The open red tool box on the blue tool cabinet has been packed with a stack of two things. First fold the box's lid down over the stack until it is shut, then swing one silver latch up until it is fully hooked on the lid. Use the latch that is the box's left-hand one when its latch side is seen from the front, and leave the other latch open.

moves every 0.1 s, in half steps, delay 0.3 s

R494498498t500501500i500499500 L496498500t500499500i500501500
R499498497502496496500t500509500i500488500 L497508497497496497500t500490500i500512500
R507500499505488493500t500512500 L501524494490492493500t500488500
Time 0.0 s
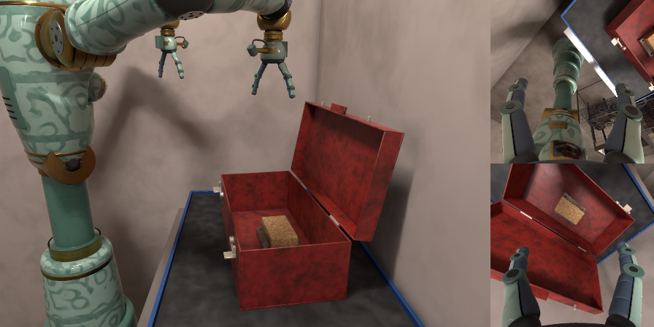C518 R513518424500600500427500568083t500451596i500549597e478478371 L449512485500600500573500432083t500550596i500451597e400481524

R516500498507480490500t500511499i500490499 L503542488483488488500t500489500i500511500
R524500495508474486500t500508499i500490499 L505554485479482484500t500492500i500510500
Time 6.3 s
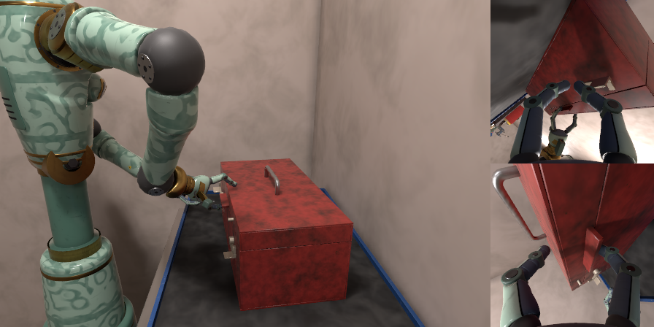C518 R489574418575542552455589493041t500472596i500524596e474504365 L469593461589526462544430557003t500507596i500493597e378553497

Ri500506501
hold
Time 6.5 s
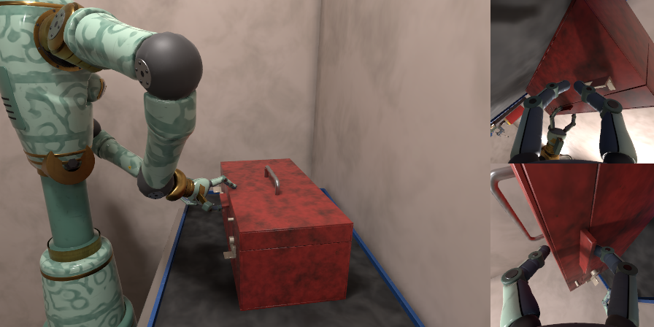C518 R489575418574542552455589493037t500472596i500521596e474505365 L469593460589526462544430557003t500507596i500493597e378553497

hold
R497498501
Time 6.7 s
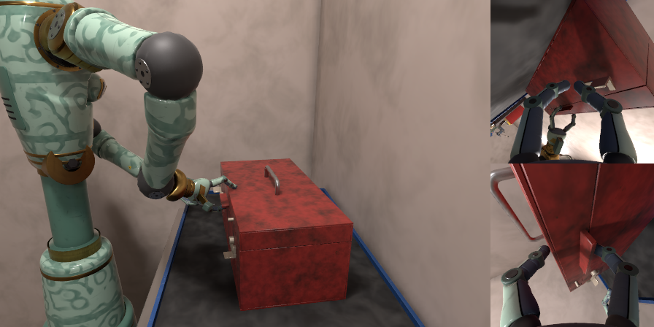C518 R490575418574542552455589493041t500472596i500524597e474505365 L469593461589526462544430557003t500507596i500493597e378553497

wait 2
R498498499
hold
R497498497 L500498500
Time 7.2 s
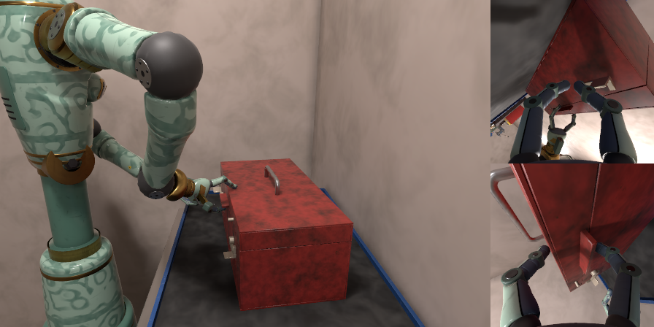C518 R490575418574542552455589493044t500472596i500527597e474504365 L469593460589526462544430556003t500507596i500493597e378553497

R492494479503496499500 L508498501
R489490454505490498500 L516498503503500499500
R489488425509482499500 L526496505503502497500
R488486406512478498500 L534494506503502497500
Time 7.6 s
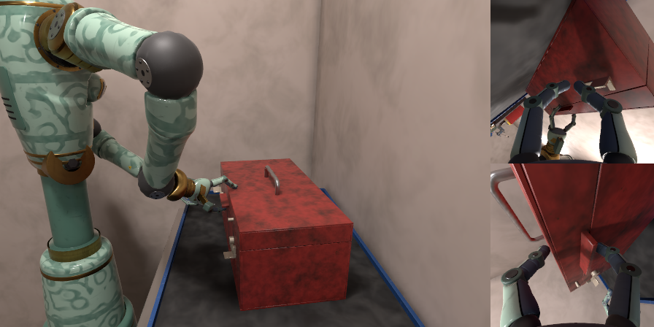C518 R490575418574542552455589493044t500472596i500527597e474504365 L469593461589526462544430556003t500507596i500493597e379553497

R491488394512476498500 L533486505503502499500
R497494390512478498500 L523478503504500500500
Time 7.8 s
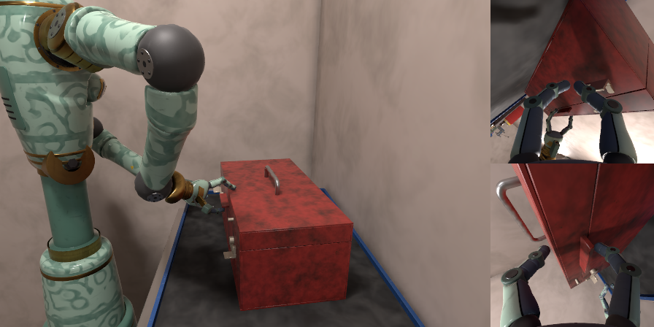C518 R489574414573541555456589493044t500472596i500527597e475501365 L471593461589526462544430556003t500507596i500493597e381553497

R502496390512478498500 L510470502508502497500
R506496391512478498500 L501462498511504494500
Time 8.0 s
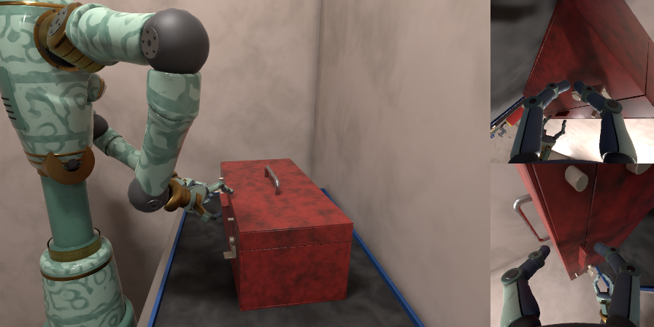C518 R488573404568538562456590493044t500472596i500527597e476497366 L475593461589525462544429555003t500507596i500493597e385551497

R513502399511480500500 L497460497514504493500t500501500
R521508411509482499500 L497460492517504492500
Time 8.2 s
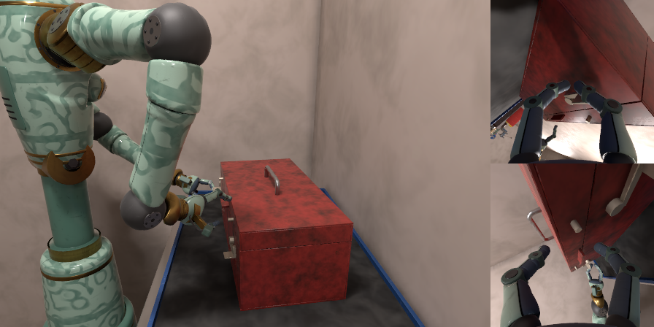C518 R488572392563535570457590493044t500472596i500527597e476496366 L478591462589526462544428554003t500507596i500493597e387550497

R532516431507486499500 L498462488518506493500
R540524452505490498500 L500464485518506493500
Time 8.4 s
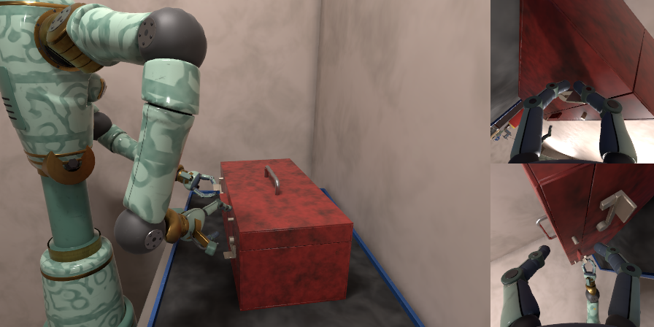C518 R489572381557532576458591493044t500472596i500527597e474498364 L479587462589526462544425550003t500506596i500493597e386550498

R542528479503494499500 L499468482519506491500
R539528501 L499472478517504492500e493514471
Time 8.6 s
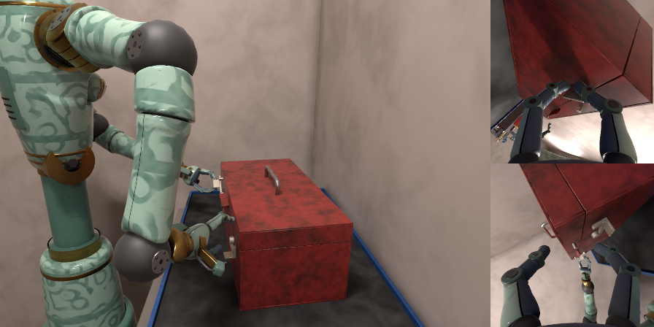C518 R491573371551529581459591494044t500472596i500527597e471502362 L479583461589526462542421545003t500507596i500493597e384551497

R529522519500500500500 L501478478516504494500e495514467
R519516528 L501482478514504493500e499512471
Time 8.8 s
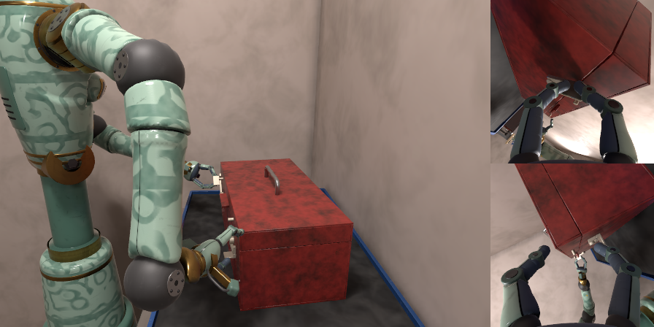C518 R495575366548527584459591494044t500472596i500527597e467508360 L479579460589526462541417538003t500507596i500493597e383552496

R505508528 L501488478509504495500e501508477
R499502523 L500494480505502498500i500501500
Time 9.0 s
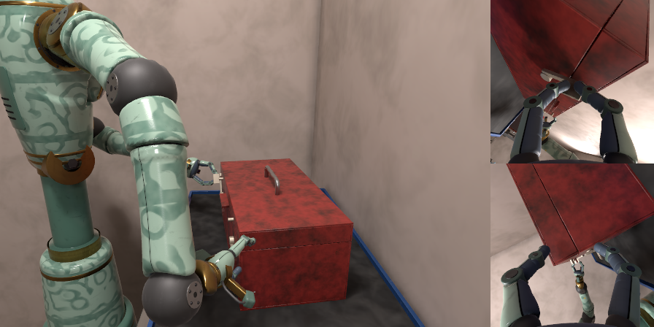C518 R500578366547527584459591494044t500472596i500527597e465513360 L479577457589526462539414532003t500507596i500493597e382553494

R495498515 L500494476
R493500517 L500494474
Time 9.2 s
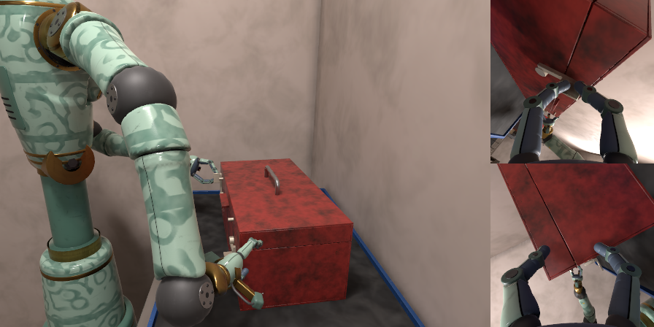C518 R502581368547527584459591494044t500472596i500527597e465515361 L480575455589526462537411527004t500507596i500493597e382555491

L500492476
R493498517503498499500i500501501 L501490478497502497500i500497503
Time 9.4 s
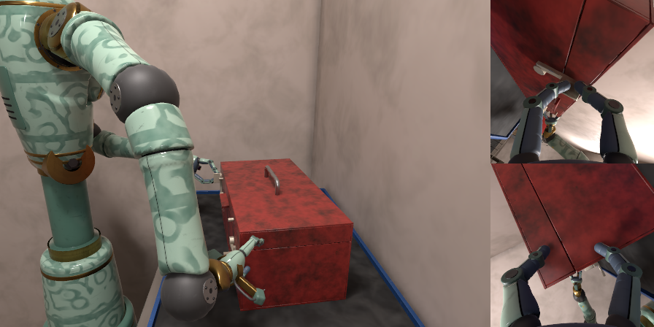C518 R502581370547527584459591494044t500472596i500527596e466514361 L480575454589527462537410524003t500507596i500493596e382555489

Rt500501501 L501490478
Rt500501501 Li500496504
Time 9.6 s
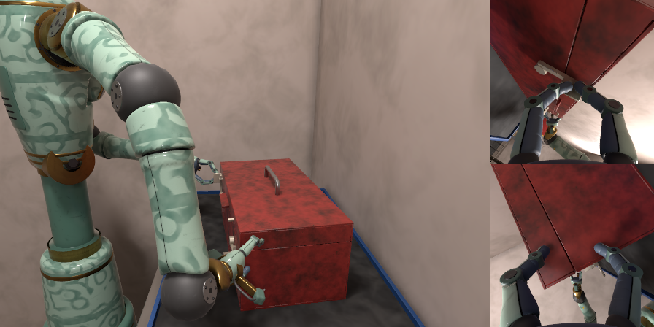C518 R502581371547527584459591494044t500472596i500527596e466514361 L480575454589527463538410523001t500507596i500496595e381556488

R493498510t500495501i500507501 L496490483t500507500i500487504
R495490482t500482500i500522500 L477486503t500519500i500472503
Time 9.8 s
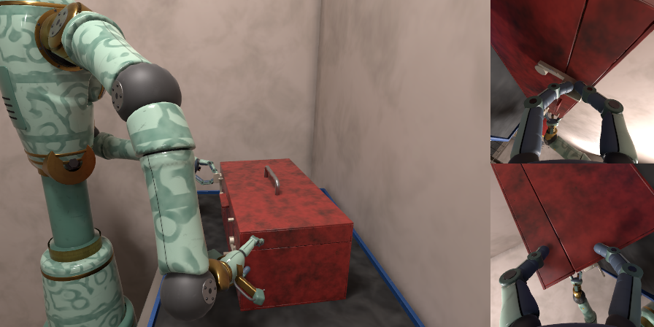C518 R502581371547527584459591494044t500472596i500527596e466514361 L480575454589527463537410523001t500507596i500496594e381556487

R492478449t500475498i500530497 L451484527t500529500i500455498
R484460430t500483499i500521498 L430480537t500533500i500447491
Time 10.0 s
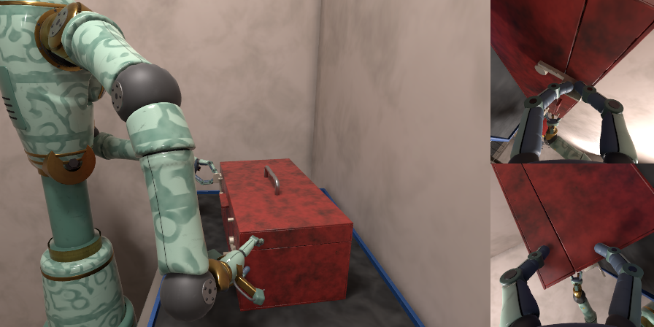C518 R502581370547527584459591494044t500472596i500527596e466514361 L480575454589527463537410523001t500508596i500496595e381556487

R476448435i500506499 L423470532i500473496
R477450453t500500501i500497502 L433468523i500493500
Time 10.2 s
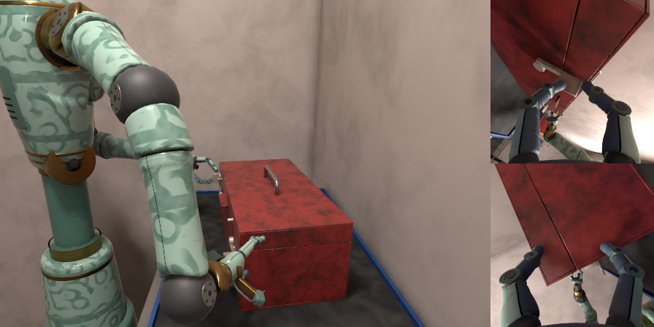C518 R502580368547526584459591494067t500461597i500539598e465515361 L477574455589526462536410524027t500519597i500481598e379556488

R480458470i500495502 L453472519t500505499i500506503
R487476486 L474484510
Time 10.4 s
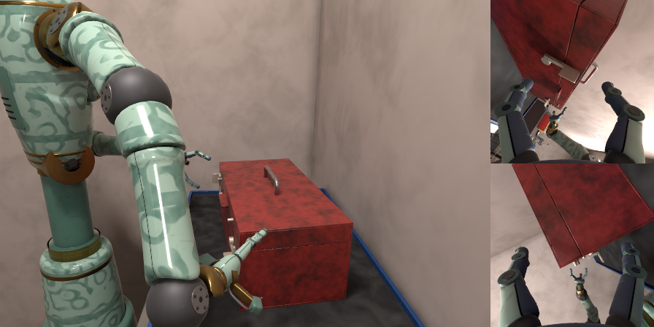C518 R500575360547526584459591494083t500449596i500554595e463515359 L469571458589526462536410524082t500541598i500448595e372556492

R493490495t500501500 L489494504t500502500
Li500501501
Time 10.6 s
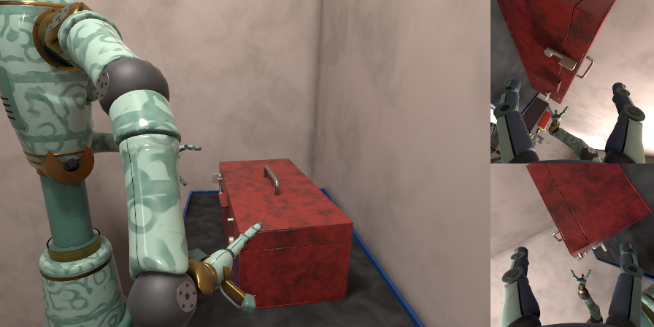C518 R498571355547526585459591494083t500449596i500551596e463512358 L463568461589526462536410524083t500547597i500446595e365556495

hold
hold
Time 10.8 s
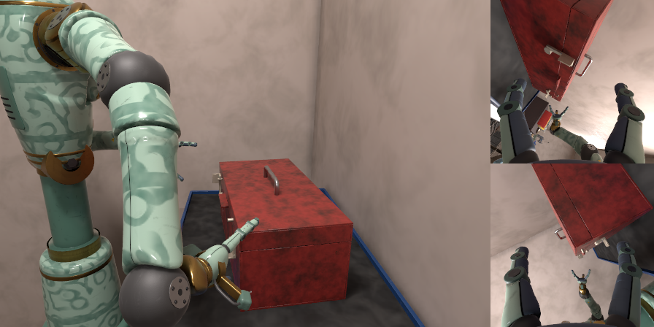C518 R497569354547526585459591494083t500450597i500549597e464510358 L461567462589526462537410524083t500549596i500450596e362555496

hold
hold
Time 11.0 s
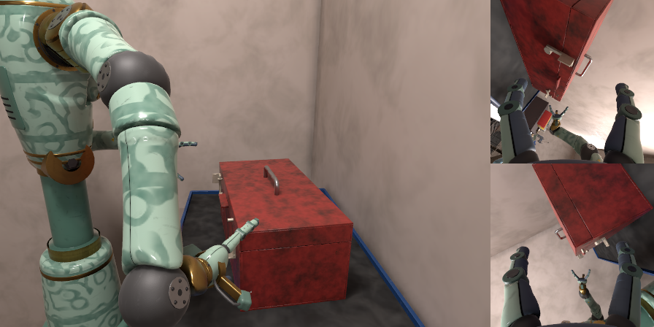C518 R497569354547526585459591494083t500451596i500549597e464510358 L461567462589526462537410524083t500550596i500450596e362555496

hold
hold
